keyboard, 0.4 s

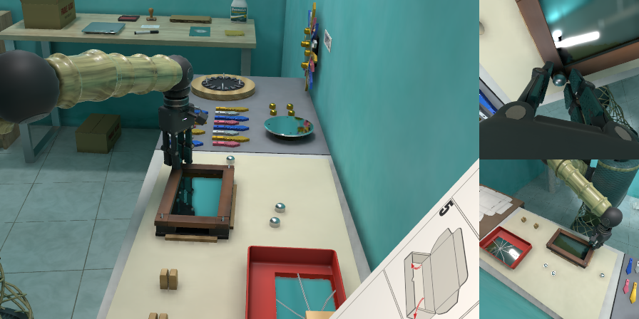R -141 614 1214, 1 100 0, -64 1 -77, 32. Base. Camera 694, 2 45 89, 100 -3 0

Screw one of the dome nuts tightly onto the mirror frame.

> s1 q46
